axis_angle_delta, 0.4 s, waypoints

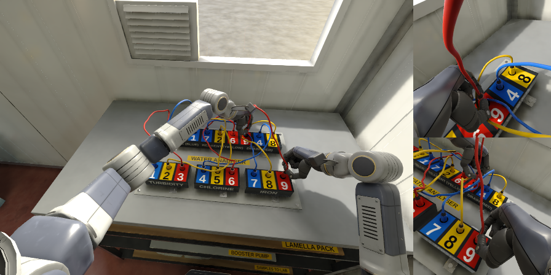R 458 -217 875, -6 34 -94, 99 17 0, 0, tips 18 39 106, 19 52 108, 6 44 70, -10 40 62, -21 40 56. L 639 -106 867, -13 -32 -94, -88 47 -4, 2, tips 19 -34 107, 18 -57 109, 7 -45 63, -10 -43 56, -22 -42 51. Base. Camera 113 6 1386, 68 6 -73, 9 -100 0

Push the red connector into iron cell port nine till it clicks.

right position: 0.0 0.1 -0.7; rotation: 0.75 -0.66 0.02 0.1; thumb: 0.4 2.5 -2.0; index: 0.6 -2.4 -2.2; middle: 0.0 0.0 -0.4; ring: 0.0 0.0 -0.4; little: 0.0 0.1 -0.3
left position: 0.0 0.0 0.0; gripper: 0.0; thumb: 0.3 -2.7 -2.0; index: 0.7 2.7 -2.2; ring: 0.0 0.0 0.0; little: 0.1 0.1 0.1
base: 0.0 0.0 0.0
